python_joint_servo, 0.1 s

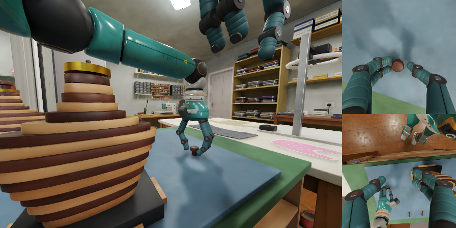R joints 130 63 -68 121 123 -95 -26, 332 -90 1106, 0 1 -100, -45 89 1, 58, tips 0 -38 145, 12 37 146, -12 37 147. L joints 115 20 -86 59 -79 82 115, 546 -72 896, 0 0 -100, 61 79 -1, 32, tips 0 26 145, 12 -24 146, -12 -24 146. Torso joints 432. Base. Head 0 5. Camera 195 0 1033, 100 0 -9, 0 -100 0
right.servo_j([2.267, 1.099, -1.192, 2.117, 2.154, -1.658, -0.450])
right.gripper.move(0.058)
right.move_thumb(0.000, -0.038, 0.145)
right.move_index(0.012, 0.037, 0.146)
right.move_middle(-0.012, 0.037, 0.147)
left.servo_j([2.007, 0.341, -1.504, 1.030, -1.380, 1.433, 2.005])
left.gripper.move(0.032)
left.move_thumb(0.000, 0.026, 0.145)
left.move_index(0.012, -0.024, 0.146)
left.move_middle(-0.012, -0.024, 0.146)
torso.move(0.432)
base.move(0.000, 0.000, 0.000)
head.move(0.000, 0.087)

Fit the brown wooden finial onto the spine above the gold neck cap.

right.move_thumb(0.000, -0.037, 0.145)
right.move_index(0.012, 0.036, 0.147)
left.gripper.move(0.023)
left.move_thumb(0.000, 0.021, 0.145)
left.move_index(0.012, -0.019, 0.146)
left.move_middle(-0.012, -0.020, 0.146)
head.move(0.000, 0.090)
